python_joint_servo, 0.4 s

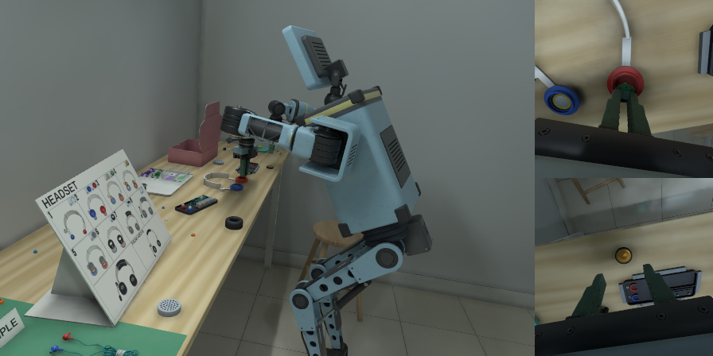R joints 111 60 -75 103 86 -96 24, 512 -341 96, 1 1 -100, -32 95 1, 56. L joints 127 3 -105 82 -82 77 66, 502 -44 46, -1 1 -100, -20 -98 0, 12. Torso joints 345. Base. Camera -296 1514 586, 38 -87 -30, -90 -43 10
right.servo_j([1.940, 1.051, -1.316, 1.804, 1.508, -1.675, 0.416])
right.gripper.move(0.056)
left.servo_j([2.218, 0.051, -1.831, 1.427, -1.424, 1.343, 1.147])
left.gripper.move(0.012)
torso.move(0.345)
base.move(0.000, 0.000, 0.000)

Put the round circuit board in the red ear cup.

left.servo_j([2.196, 0.041, -1.842, 1.399, -1.444, 1.323, 1.135])
left.gripper.move(0.000)
